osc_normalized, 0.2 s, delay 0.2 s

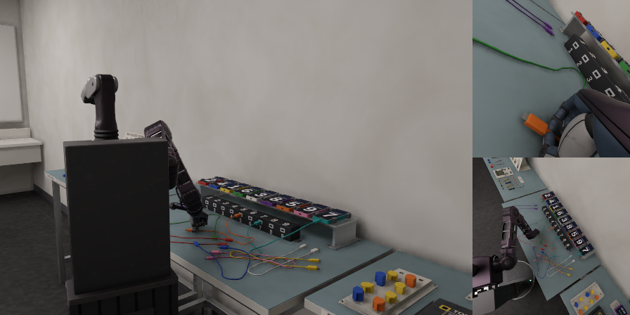R 360 -379 -3, 0 0 -100, 78 -63 0, 0, tips 14 31 90, 16 44 91, 6 36 57, -8 33 51, -17 33 46. Base. Camera -1090 164 569, 88 -44 -17, -45 -90 1

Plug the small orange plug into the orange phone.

[0.002, 0.003, 0.095, 0.000, 0.000, 0.000, 1.00, 0.000, 0.000, 0.000, 0.000, 0.000, 0.000, 0.000, 0.003, -0.006, 0.000, 0.003, -0.007, -0.001, 0.000, -0.007, 0.000, 0.000, 0.000]
